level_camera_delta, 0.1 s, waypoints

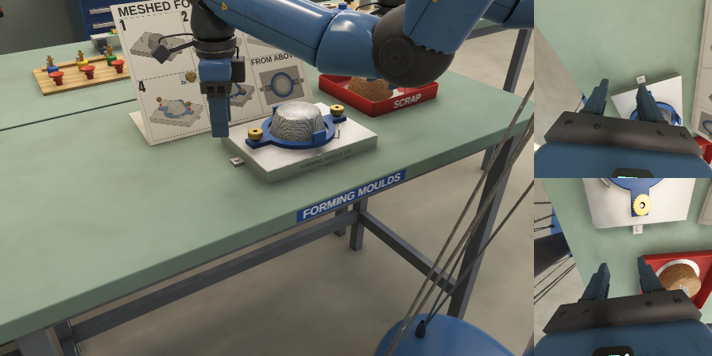R 240 358 921, 0 100 0, -59 0 81, 50. L -87 357 726, 0 100 0, -1 0 100, 50. Base. Camera 478, -1 55 84, 100 2 0

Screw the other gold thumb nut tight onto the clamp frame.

done
